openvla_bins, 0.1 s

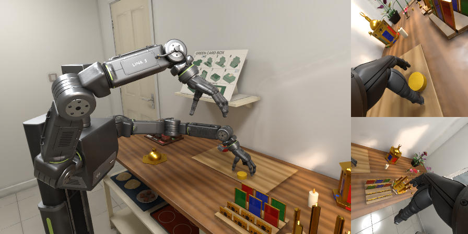R 99 -14 700, 5 96 29, 98 1 -21, 81, tips 13 -10 103, 18 89 104, 3 90 105, -11 90 102, -24 88 86. L 327 263 1118, 5 95 30, -84 -12 53, 80, tips 13 7 104, 20 -85 105, 5 -86 105, -8 -34 55, -18 -33 50. Base. Camera 1491, -5 -96 -29

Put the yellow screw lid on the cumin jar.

128 128 128 128 128 128 255 128 128 128 128 128 128 128 128 128 128 128 128 128 128 128 128 135 130 128 128 128 232 128 123 128 128 132 128 128 132 128 128 128 128 128 128 128 128 128 128
